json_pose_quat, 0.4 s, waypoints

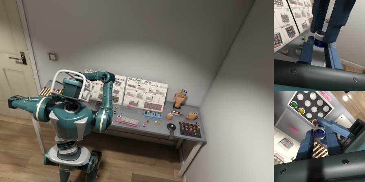R 374 69 219, 0 0 -100, -82 57 0, 24. L 374 67 188, 26 -97 0, -97 -26 1, 23. Base. Camera -843 -384 1369, 78 -2 -63, 10 -98 16
{"right": {"position": [0.374, 0.069, 0.219], "rotation": [0.001, -0.465, 0.885, 0.000], "gripper": 0.024}, "left": {"position": [0.374, 0.067, 0.188], "rotation": [0.435, 0.562, -0.427, 0.559], "gripper": 0.023}, "base": [0.000, 0.000, 0.000]}

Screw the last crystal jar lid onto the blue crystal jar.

{"right": {"rotation": [0.002, -0.462, 0.887, 0.000], "gripper": 0.039}, "left": {"position": [0.375, 0.067, 0.187], "rotation": [0.435, 0.563, -0.426, 0.559], "gripper": 0.000}}
